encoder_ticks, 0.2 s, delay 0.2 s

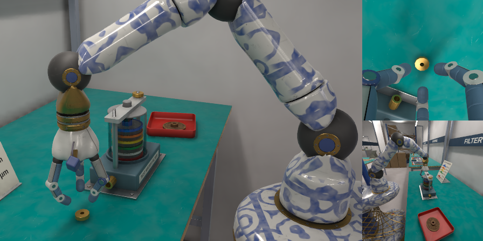R joints 23 36 35 92 -23 59 38, 554 11 64, -1 0 -100, 94 -34 -1, 40, tips 0 -28 146, 24 14 146, -24 14 147. Torso joints 421. Base. Camera 393 639 475, -6 -93 -36, -100 4 5
2310,2461,2442,3100,1785,2723,2483,40,0,-28,146,24,14,146,-24,14,147,421,0,0,2048

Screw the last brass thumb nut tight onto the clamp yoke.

2311,2465,2437,3112,1779,2701,2484,40,0,-28,147,24,14,146,-24,15,146,421,0,0,2048
